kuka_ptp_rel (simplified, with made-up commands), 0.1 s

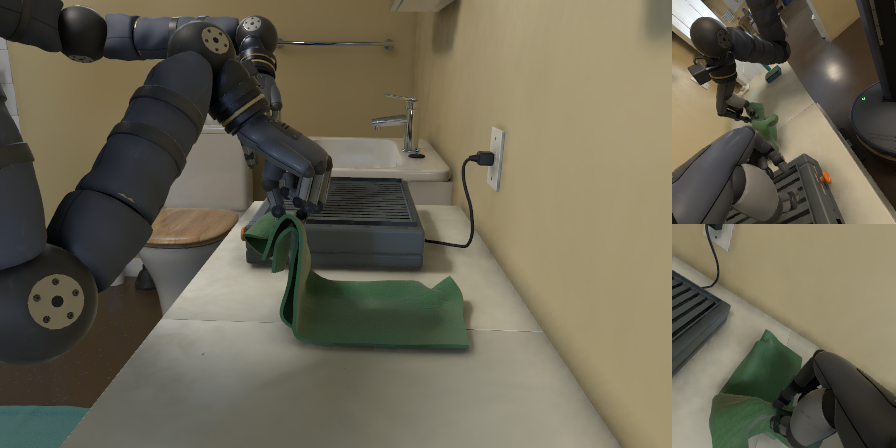R joints 7 16 -14 130 -15 -113 59, 440 -262 124, 5 5 -100, 64 -77 -1, 3, tips 11 27 124, 18 44 123, 6 45 63, -10 43 56, -22 42 51. L joints 74 13 -77 64 110 -82 -85, 530 -22 162, 3 -8 -100, 64 76 -4, 11, tips 15 -28 124, 15 -66 126, 6 -43 74, -10 -41 66, -21 -39 59. Torso joints 723. Camera 53 -752 314, 64 71 -29, 74 -67 1

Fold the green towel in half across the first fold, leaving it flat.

R: PTP_REL {A1 0.81, A2 0.19, A3 1.19, A4 -0.58, A5 1.26, A6 -0.03, A7 -0.83}
R: GRIP(0.0)
L: GRIP(11.6)
